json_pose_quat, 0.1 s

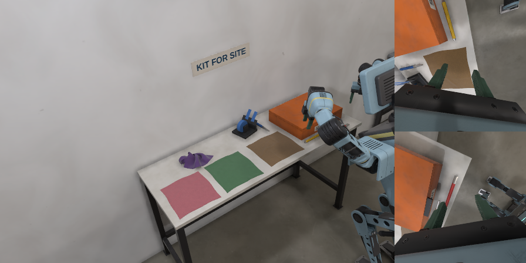R 445 -57 195, 9 4 -100, -77 -63 -9, 66. L 457 323 195, 19 3 -98, -90 42 -16, 56. Base. Camera -619 1407 1213, 77 -30 -56, -44 -89 -13
{"right": {"position": [0.445, -0.057, 0.195], "rotation": [0.035, -0.903, 0.427, -0.032], "gripper": 0.066}, "left": {"position": [0.457, 0.323, 0.195], "rotation": [0.089, -0.539, 0.837, -0.037], "gripper": 0.056}, "base": [0.000, 0.000, 0.000]}

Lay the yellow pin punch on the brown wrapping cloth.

{"right": {"position": [0.449, -0.048, 0.184], "rotation": [0.037, -0.875, 0.482, -0.033], "gripper": 0.062}, "left": {"position": [0.464, 0.296, 0.179], "rotation": [0.081, -0.601, 0.794, -0.044], "gripper": 0.050}}
